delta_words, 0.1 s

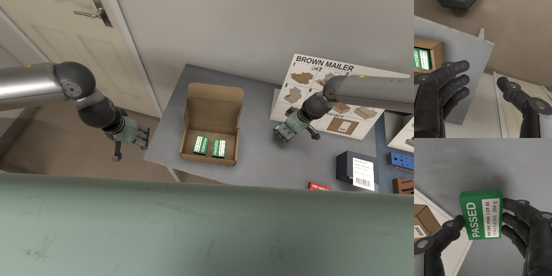R 344 757 376, -7 99 8, -76 0 -65, 51, tips 0 -35 145, 23 34 146, 0 34 147, -23 34 147. L -249 615 268, 2 99 12, -100 1 5, 40, tips 0 30 145, 23 -28 146, 0 -28 147, -23 -28 146. Base. Head 3 66. Camera 821, 0 91 41, 100 0 0

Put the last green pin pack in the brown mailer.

R left 6 up 52 near 5 cw 1 close 15t500517496i500490498m500489498r500490498 L near 1 tipaway 0 close 1t500500500i500500500m500500500r500500500 B500500500 E499499
